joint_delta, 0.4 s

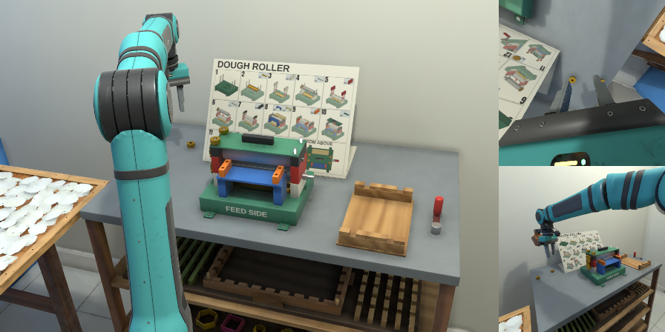R joints -3 13 84 0 83 -14, 785 42 162, -1 0 -100, -30 95 0, 41. Base. Camera -545 -185 737, 86 1 -50, -2 -100 -5

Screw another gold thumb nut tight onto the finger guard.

R507555485502458175500 B500500500
